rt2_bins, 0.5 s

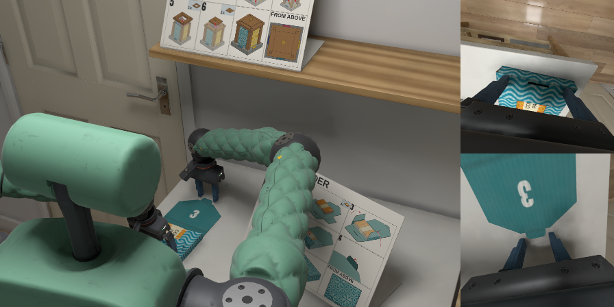R 921 144 819, 2 -1 -100, 24 97 0, 46. L 651 209 841, 20 -5 -98, 24 97 0, 110. Base. Camera -503 -428 2065, 77 26 -58, 29 -96 -5

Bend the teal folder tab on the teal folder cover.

0 119 130 123 128 128 128 148 128 128 128 128 128 128 0 128 128 128
